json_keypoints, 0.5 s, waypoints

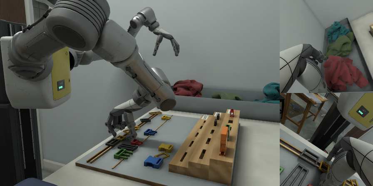R 400 -228 23, -5 2 -100, -90 43 5, 22, tips 15 24 122, 17 77 123, 7 47 80, -11 44 71. L 591 325 294, 0 0 -100, -100 0 0, 104, tips 9 10 133, 25 -112 135, 6 -113 135, -11 -113 131. Base. Camera 490 -987 329, -3 98 -19, 100 3 0
{"right": {"points": [406.1, -230.0, 142.7, 419.0, -237.1, 21.7, 381.1, -219.2, 23.9], "thumb": [15.3, 24.1, 122.1], "index": [17.1, 77.3, 123.0], "middle": [7.1, 47.2, 80.0], "ring": [-10.7, 43.6, 71.2]}, "left": {"points": [591.5, 325.0, 413.8, 529.4, 324.9, 293.9, 653.1, 324.9, 293.6], "thumb": [8.8, 9.9, 133.1], "index": [24.9, -112.5, 134.8], "middle": [6.5, -112.6, 135.3], "ring": [-11.4, -113.3, 131.3]}, "base": [0.0, 0.0, 0.000]}

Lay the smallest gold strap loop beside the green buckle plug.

{"right": {"points": [406.1, -230.0, 142.7, 414.1, -234.9, 22.1, 386.0, -221.5, 23.7], "thumb": [17.0, 31.9, 122.0], "index": [17.9, 69.6, 123.0], "middle": [7.1, 47.2, 80.1], "ring": [-11.2, 43.1, 71.0]}, "left": {"points": [591.4, 324.9, 413.8, 529.3, 324.9, 294.0, 653.0, 324.9, 293.7]}}
